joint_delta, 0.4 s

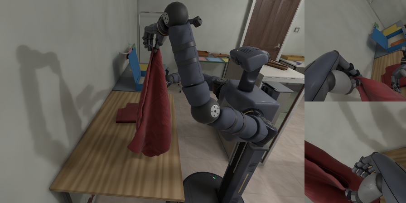R joints 77 65 -73 120 99 -18 71, 510 -77 1150, -9 97 -22, 100 9 0, 42, tips 15 18 124, 21 75 125, 4 75 125, -12 76 122, -28 78 109. L joints 114 17 -34 56 96 -94 -12, 530 61 1458, 16 -39 -91, -34 84 -43, 0, tips 12 -41 124, 22 -50 126, 2 -51 125, -12 -47 122, -28 -49 109. Torso joints 669. Base. Camera 542 778 1607, -1 -87 -50, -100 -1 4

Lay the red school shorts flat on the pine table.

R542453446519268512737501t500500500i500500500m500500500r500500500l500500500 L505498500492500499498500t508460477i496524487m503512493r500500500l500500500 T498
